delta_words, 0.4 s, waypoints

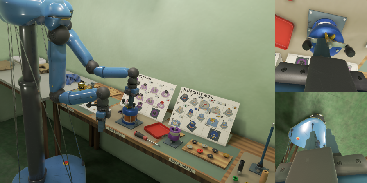R -148 735 1240, -1 100 0, -14 0 -99, 24. L 12 697 1532, 0 100 -2, -80 1 61, 0. Base. Camera 862, 3 36 93, 100 -8 0

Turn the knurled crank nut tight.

R left 5 up 2 near 1 tipaway 0 L left 16 down 1 near 2 tipleft 3 open 5 B500500500
